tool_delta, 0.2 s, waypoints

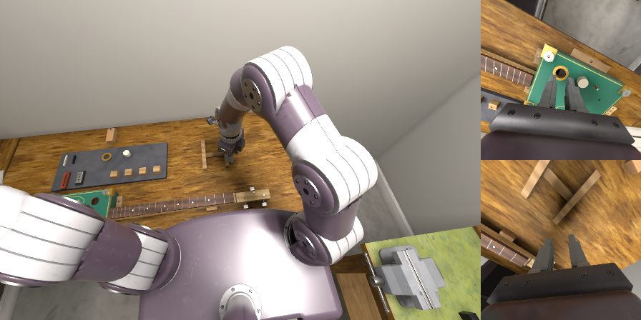R -29 677 389, 0 100 0, 49 0 87, 31. L -509 678 122, 1 100 0, -92 1 -39, 20. Base. Camera 785, 0 88 48, 100 0 0

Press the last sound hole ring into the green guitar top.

R498500500500500500500 L501499499 B503504500
